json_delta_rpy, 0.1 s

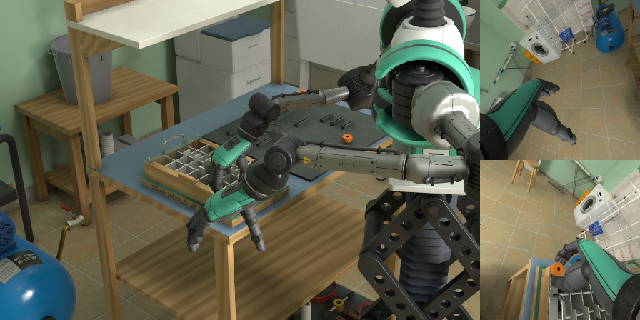R 449 -22 898, 0 -2 -100, 80 60 -1, 31, tips 14 23 125, 24 69 125, 6 69 125, -10 40 62, -22 40 56. L 336 449 1069, 0 0 -100, -100 0 0, 96, tips 15 12 123, 21 -106 124, 4 -106 125, -13 -107 122, -28 -104 102. Base. Camera 47 1548 1833, 21 -86 -47, -98 -22 -3

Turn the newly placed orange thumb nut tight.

{"right": {"rotation": {"roll": 0.2, "pitch": 0.1, "yaw": 12.3}, "thumb": {"thumb_x": 1.2, "thumb_y": -0.6, "thumb_z": 0.0}, "ring": {"ring_x": 0.0, "ring_y": 0.0, "ring_z": 1.6}, "little": {"little_x": 0.0, "little_y": -0.2, "little_z": 1.5}}}
